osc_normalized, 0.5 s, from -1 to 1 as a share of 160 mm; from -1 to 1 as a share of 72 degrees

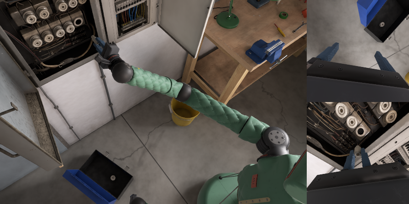R 1000 -458 1271, 71 -71 0, -37 -38 85, 19. L 777 135 443, 26 0 -96, 0 -100 0, 110. Camera 672 235 2042, 4 -49 -87, -99 -15 4

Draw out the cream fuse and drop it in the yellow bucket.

[-0.318, -0.174, -0.643, 0.050, 0.006, 0.006, 0.83, 0.003, -0.002, -0.001, 0.000, 0.000, 0.000, -1.00]
